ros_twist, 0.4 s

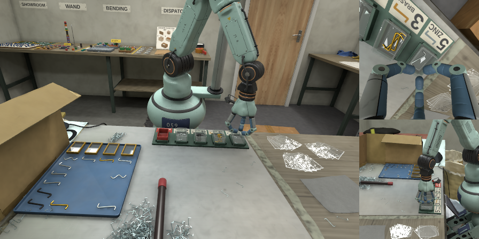R 257 266 54, 0 -1 -100, -11 99 -1, 19, tips 0 -17 133, 15 8 132, -15 9 133. Base. Camera 1017 14 488, -89 1 -45, -1 100 4

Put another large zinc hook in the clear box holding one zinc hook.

twist: {linear: {x: 0.071, y: -0.200, z: 0.032}, angular: {x: -0.01, y: 0.06, z: -0.32}}
gripper: {position: 0.019}
thumb: {thumb_x: 0.000, thumb_y: 0.001, thumb_z: -0.002}
index: {index_x: 0.000, index_y: 0.000, index_z: 0.000}
middle: {middle_x: 0.000, middle_y: -0.003, middle_z: -0.002}
cmd_vel: {linear: {x: 0.000, y: 0.000}, angular: {z: 0.000}}
